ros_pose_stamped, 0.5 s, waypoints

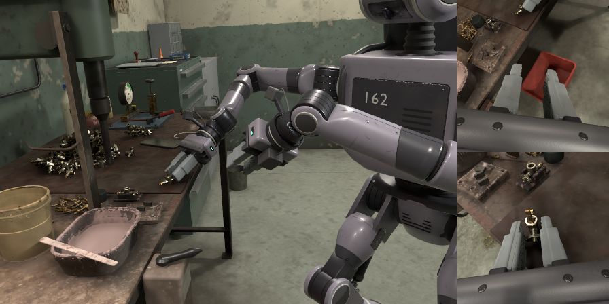R 508 -391 29, 86 6 -50, 6 -100 -1, 23. L 502 -125 121, 10 -79 -60, -83 26 -49, 30. Camera 963 434 386, -58 -75 -31, -78 62 -5
right_pose: {position: {x: 0.5081, y: -0.3911, z: 0.0288}, orientation: {x: -0.866, y: -0.024, z: -0.500, w: 0.018}}
right_gripper: {position: 0.0233}
left_pose: {position: {x: 0.5019, y: -0.1252, z: 0.1207}, orientation: {x: 0.446, y: -0.775, z: 0.414, w: 0.173}}
left_gripper: {position: 0.0304}

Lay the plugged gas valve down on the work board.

right_pose: {position: {x: 0.5079, y: -0.3913, z: 0.0268}, orientation: {x: -0.865, y: -0.023, z: -0.500, w: 0.018}}
right_gripper: {position: 0.0000}
left_pose: {position: {x: 0.5018, y: -0.1254, z: 0.1206}, orientation: {x: 0.446, y: -0.774, z: 0.414, w: 0.173}}
